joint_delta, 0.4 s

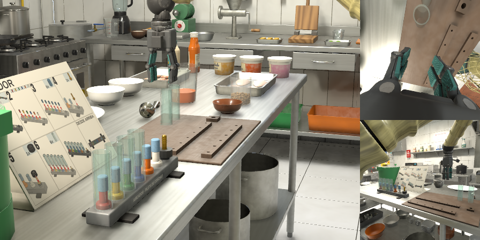R joints 149 48 15 93 -53 -69 -54, 732 -531 1068, -1 1 -100, -92 39 1, 55. Torso joints 623. Base. Camera 803 1325 1388, -6 -97 -24, -100 7 -1

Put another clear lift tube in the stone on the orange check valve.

R514543463453481482429500 B500500500
